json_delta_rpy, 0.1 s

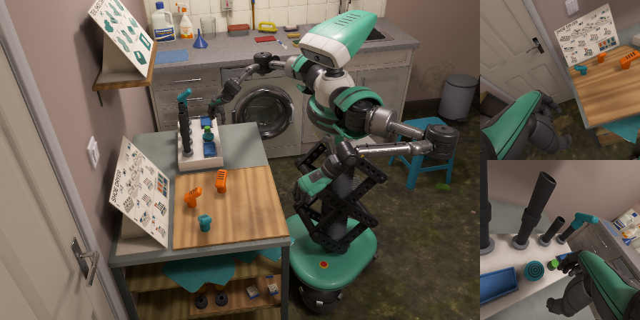R 478 -310 164, 1 1 -100, 53 -85 -1, 58, tips 15 10 124, 21 83 126, 4 84 125, -12 84 122, -28 85 109. L 336 422 230, 1 -20 -98, -100 -3 0, 29, tips 15 -16 125, 15 -77 126, 7 -44 74, -10 -41 66, -21 -39 59. Base. Camera 766 1347 1118, -18 -79 -58, -96 27 -6

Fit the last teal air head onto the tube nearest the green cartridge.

{"right": {"position": {"x": 0.0, "y": 0.6, "z": -0.4}, "rotation": {"roll": 0.1, "pitch": 0.1, "yaw": 0.2}, "grip": 0.60}, "left": {"grip": 0.31}}
